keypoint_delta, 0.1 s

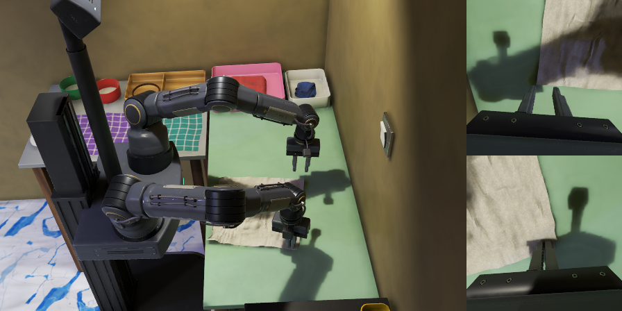R 107 1355 1025, 2 100 -1, 94 -2 -35, 4. L 162 1296 1310, -6 100 -3, -99 -5 9, 31. Base. Camera 1368, -4 68 73, 100 6 0

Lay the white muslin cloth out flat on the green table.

R502501500492500502507499497 L500500500 B500500500
